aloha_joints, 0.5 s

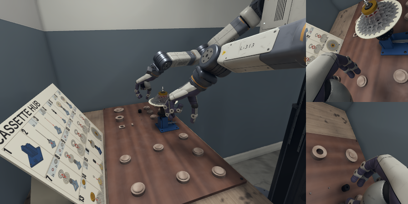R joints 47 17 -60 77 8 -80 70, 654 -115 946, 4 -8 -100, 94 -34 6, 28, tips 15 25 124, 24 69 125, 6 68 125, -10 40 66, -21 39 60. L joints 51 59 -83 121 30 -51 52, 462 178 963, 0 0 -100, -91 42 0, 61, tips 15 -8 124, 24 -85 125, 6 -85 125, -10 -40 66, -21 -39 60. Torso joints 855. Base. Camera 488 693 1210, 13 -93 -34, -99 -13 -5
[0.886, 1.027, -1.440, 2.105, 0.527, -0.898, 0.901, 0.64, 0.015, -0.008, 0.124, 0.024, -0.085, 0.125, 0.006, -0.085, 0.125, -0.010, -0.040, 0.066, -0.021, -0.039, 0.060, 0.817, 0.293, -1.051, 1.338, 0.138, -1.394, 1.215, 0.30, 0.015, 0.025, 0.124, 0.024, 0.069, 0.125, 0.006, 0.068, 0.125, -0.010, 0.040, 0.066, -0.021, 0.039, 0.060, 0.855, 0.000, 0.000, 0.000]

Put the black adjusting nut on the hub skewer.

[0.886, 1.027, -1.440, 2.105, 0.528, -0.898, 0.901, 0.64, 0.015, -0.008, 0.124, 0.023, -0.085, 0.125, 0.006, -0.085, 0.126, -0.010, -0.041, 0.065, -0.021, -0.039, 0.060, 0.842, 0.168, -0.994, 0.968, 0.090, -1.339, 1.452, 0.30, 0.015, 0.025, 0.124, 0.024, 0.069, 0.125, 0.006, 0.068, 0.125, -0.010, 0.040, 0.067, -0.021, 0.039, 0.060, 0.855, 0.000, 0.000, 0.000]
